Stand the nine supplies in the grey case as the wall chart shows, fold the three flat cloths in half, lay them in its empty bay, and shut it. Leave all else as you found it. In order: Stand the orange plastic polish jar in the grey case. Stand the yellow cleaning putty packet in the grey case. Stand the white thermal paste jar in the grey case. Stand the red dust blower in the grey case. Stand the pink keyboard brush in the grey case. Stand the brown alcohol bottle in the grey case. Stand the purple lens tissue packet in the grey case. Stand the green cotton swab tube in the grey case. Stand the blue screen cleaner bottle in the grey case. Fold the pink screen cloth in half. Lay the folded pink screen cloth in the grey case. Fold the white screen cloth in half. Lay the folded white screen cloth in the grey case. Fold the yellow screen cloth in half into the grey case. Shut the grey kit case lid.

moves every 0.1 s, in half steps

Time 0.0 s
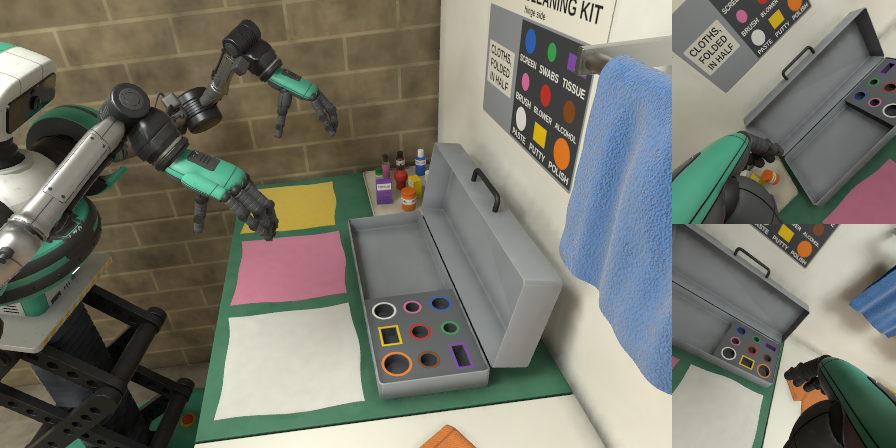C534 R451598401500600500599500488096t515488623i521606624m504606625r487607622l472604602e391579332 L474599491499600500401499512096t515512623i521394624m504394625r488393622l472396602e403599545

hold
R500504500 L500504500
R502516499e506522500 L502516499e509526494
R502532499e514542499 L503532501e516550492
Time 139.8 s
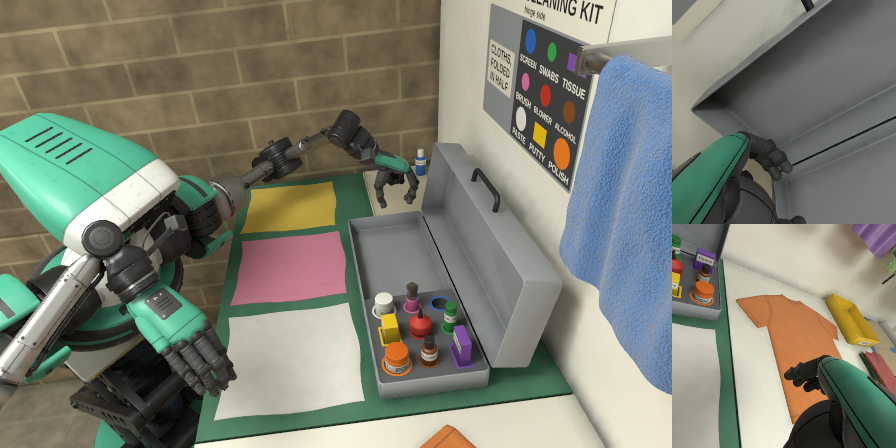C534 R435636370500600500581500442096t515488623i521606624m504606625r487607622l472604602e365628328 L522647494500600500404500473046t514484625i524423626m506423625r490460566l479461559e450638545

L516502599505478502500e478512520
L522504599505478502500e482510516
L526502597505478502500e485506510
L526504597505478502500
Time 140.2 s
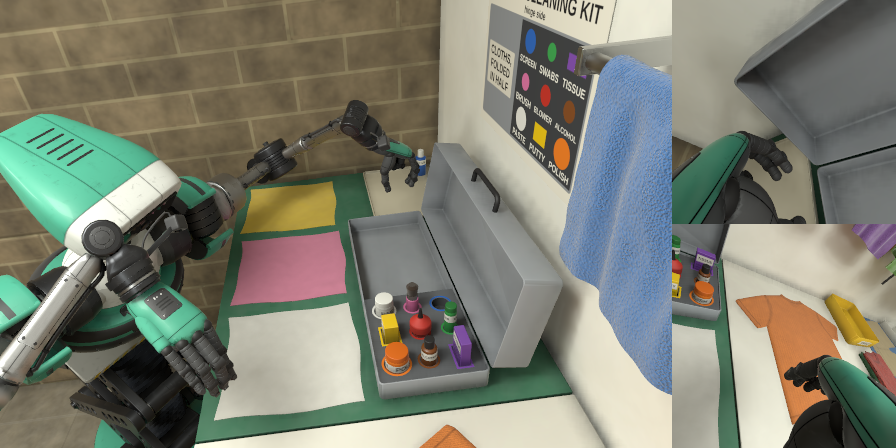C534 R435636370500600500581500442096t515488623i521606624m504606625r487607622l472604602e365629328 L527648514498600503409499459046t514484625i524423626m506423625r490460566l479461559e446640548

L524504598505478502500
L526502597505478502500
L526502597505478502500
L526504597504480500500
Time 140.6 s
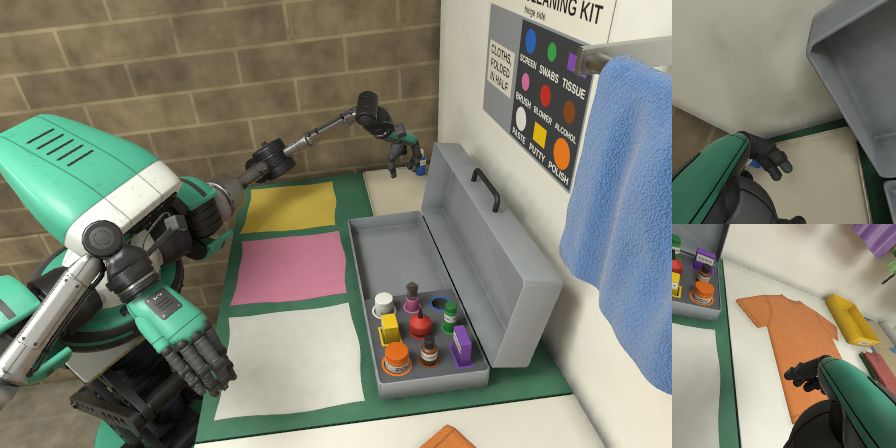C534 R435636370500600500581500442096t515488623i521606624m504606625r487607622l472604602e365629328 L532649534495600505417499445046t514484625i524423626m506423625r490460566l479461559e445640549

L526504597504480500500
L528504597504478500500
L533504594505480502500
L537504593504482500500
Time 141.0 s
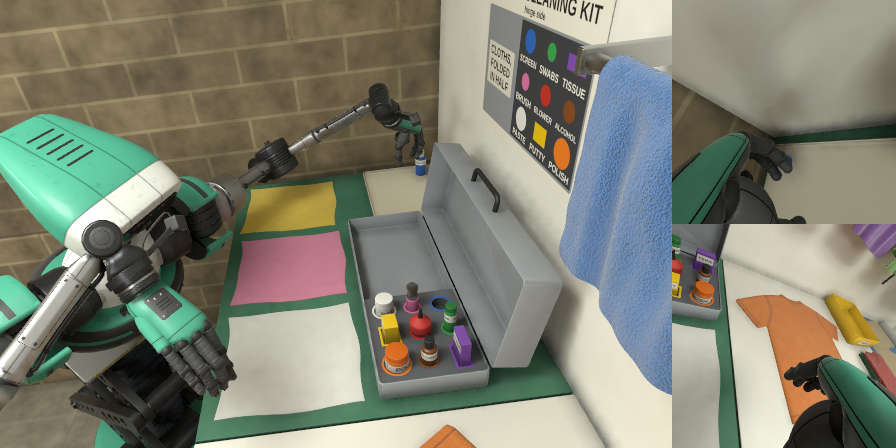C534 R435636370500600500581500442096t515488623i521606624m504606625r487607622l472604602e365629328 L539650555492599507425499434046t514484625i524423626m506423625r490460566l479461559e447639547

L542504591504484499500
L546506589502484499500
L544506577502486499500
L538504564503488497500
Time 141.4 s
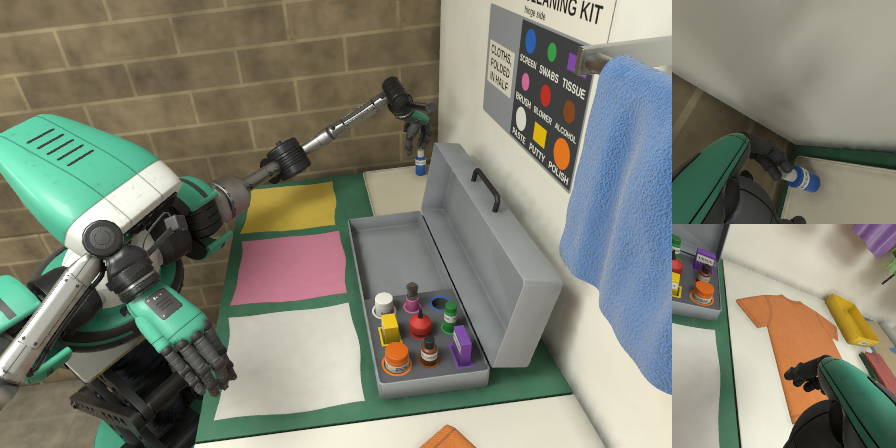C534 R435636370500600500581500442096t515488623i521606624m504606625r487607622l472604602e365629328 L547651572491599506433498426046t514484625i524423626m506423625r490460566l479461559e456637539

L530502548503492497500e538476459
L520500535502494499500e528474463
L512498519e517482478
Le504494494
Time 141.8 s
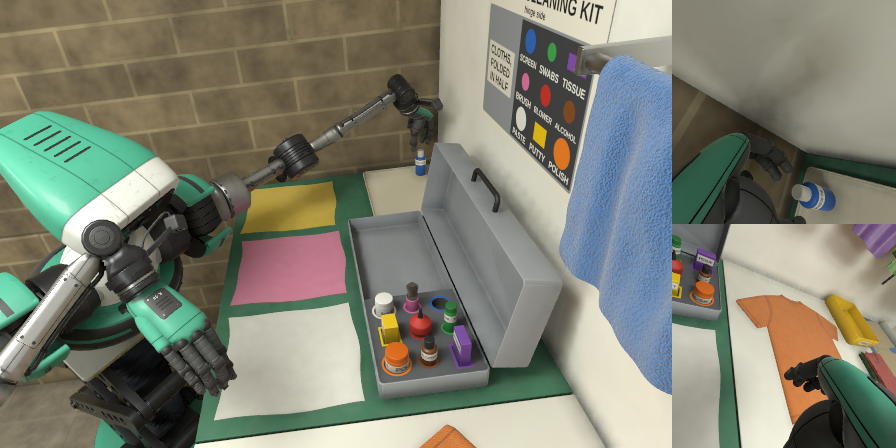C534 R435636370500600500581500442096t515488623i521606624m504606625r487607622l472604602e365628328 L550652578491599506436499423046t514484625i524423626m506423625r490460566l479461559e463632532

hold
hold
hold
hold
L501506502
